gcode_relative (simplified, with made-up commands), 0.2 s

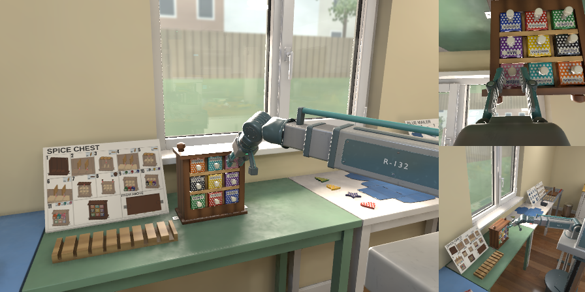R 708 266 1019, 74 1 -67, -2 100 0, 31. Base. Camera -250 652 1318, 92 -31 -23, -32 -95 0

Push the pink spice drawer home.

G91 G1 X-26.5 Y-0.4 Z21.5 A0.0 B0.0 C0.0 S66.3
